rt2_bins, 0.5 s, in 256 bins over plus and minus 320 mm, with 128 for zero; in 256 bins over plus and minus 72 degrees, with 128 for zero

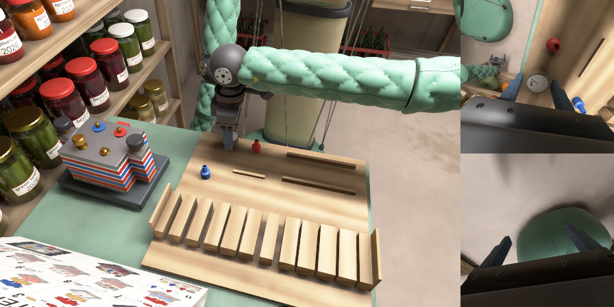R 267 -297 198, -36 34 -87, -87 -46 18, 110. L 592 -54 883, 0 0 -100, 98 22 0, 56. Base. Camera 1115 158 1441, -62 -25 -74, -37 93 -1

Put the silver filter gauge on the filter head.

0 128 128 128 128 128 128 0 128 128 127 128 128 128 176 128 128 128
